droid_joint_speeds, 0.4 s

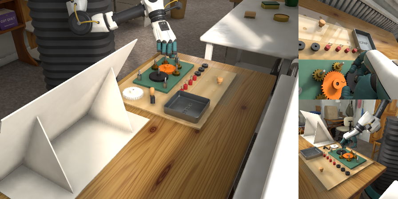R joints 5 19 106 -15 -95 66, 411 -418 81, 0 0 -100, 38 -93 0, 17, tips 17 24 106, 17 70 107, 6 43 74, -10 40 66, -22 39 60. Torso joints 336. Base. Camera 305 -1421 550, 3 83 -56, 100 -3 1

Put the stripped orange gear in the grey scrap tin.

[-0.06, -0.07, -0.20, -0.07, 0.25, 0.07, 0.81, 0.000, 0.000, 0.000, 0.000, 0.000, 0.000, 0.000, 0.000, 0.000, 0.000, 0.000, 0.000, 0.000, 0.000, 0.000, 0.000, 0.000, 0.000, 0.000]
